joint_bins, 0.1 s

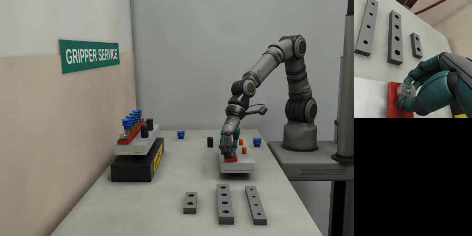R joints -45 11 1 109 15 23 -21, 368 359 90, 0 0 -100, 57 82 0, 18, tips 13 24 104, 20 54 105, 4 55 105. Torso joints 488. Base. Camera 437 1407 413, 9 -98 -20, -100 -9 -3

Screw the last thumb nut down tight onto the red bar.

119 127 121 129 115 126 150 10 128 128 128 128 128 128 128 128 128 128 128 128 128
